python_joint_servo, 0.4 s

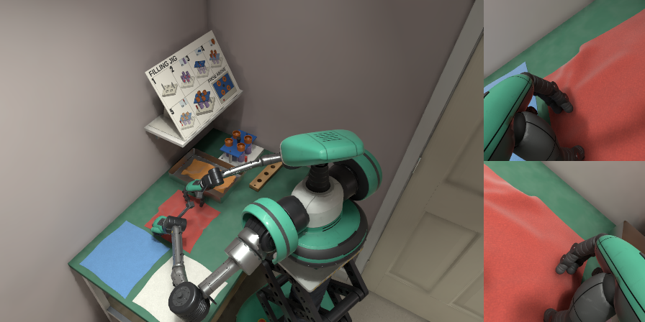R joints 77 -4 -90 67 41 -56 58, 531 198 15, -1 6 -100, 90 43 2, 50, tips 15 10 124, 23 70 125, 7 80 125, -10 40 66, -21 39 60. L joints -12 70 1 119 38 -53 58, 459 369 16, 6 -12 -99, -95 -32 -1, 47, tips 15 -13 124, 24 -71 125, 7 -79 125, -10 -40 66, -22 -39 60. Torso joints 240. Base. Camera -395 659 1273, 56 -44 -70, -61 -79 1
right.servo_j([1.342, -0.065, -1.576, 1.167, 0.719, -0.986, 1.019])
right.gripper.move(0.050)
right.move_thumb(0.015, 0.010, 0.124)
right.move_index(0.023, 0.070, 0.125)
right.move_middle(0.007, 0.080, 0.125)
right.move_ring(-0.010, 0.040, 0.066)
right.move_little(-0.021, 0.039, 0.060)
left.servo_j([-0.207, 1.230, 0.023, 2.074, 0.661, -0.931, 1.018])
left.gripper.move(0.047)
left.move_thumb(0.015, -0.013, 0.124)
left.move_index(0.024, -0.071, 0.125)
left.move_middle(0.007, -0.079, 0.125)
left.move_ring(-0.010, -0.040, 0.066)
left.move_little(-0.022, -0.039, 0.060)
torso.move(0.240)
base.move(0.000, 0.000, 0.000)

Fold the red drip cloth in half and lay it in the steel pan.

right.servo_j([1.340, -0.068, -1.577, 1.160, 0.726, -0.987, 1.014])
right.gripper.move(0.046)
right.move_thumb(0.015, 0.010, 0.125)
right.move_index(0.023, 0.062, 0.125)
right.move_middle(0.006, 0.080, 0.125)
left.servo_j([-0.202, 1.228, 0.014, 2.069, 0.662, -0.930, 1.016])
left.gripper.move(0.027)
left.move_thumb(0.015, -0.019, 0.124)
left.move_index(0.024, -0.064, 0.125)
left.move_middle(0.007, -0.074, 0.125)
left.move_little(-0.021, -0.039, 0.060)
